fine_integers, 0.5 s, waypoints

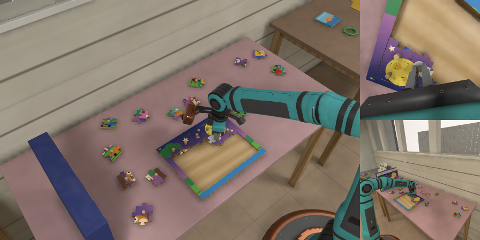R 617 185 30, 0 0 -100, -77 63 0, 11. Camera -29 746 1099, 56 -33 -76, -51 -86 0
61655,18508,3020,13466,-28366,-49,1051

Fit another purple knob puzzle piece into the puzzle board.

61651,18484,2839,13468,-28375,-46,2551
